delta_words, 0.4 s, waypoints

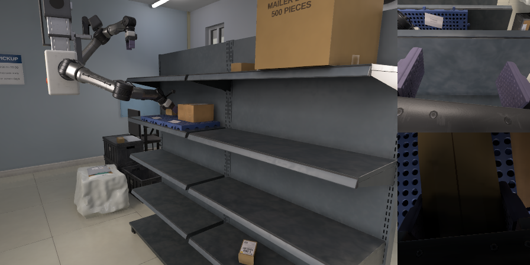R -187 179 1882, 57 67 48, 64 1 -77, 76. L -493 -268 1963, 0 100 0, -43 0 90, 94. Base. Camera 915, 0 18 98, 100 0 0

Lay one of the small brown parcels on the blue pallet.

R right 18 down 15 away 8 cw 4 close 4 L right 0 tipaway 0 B500500500
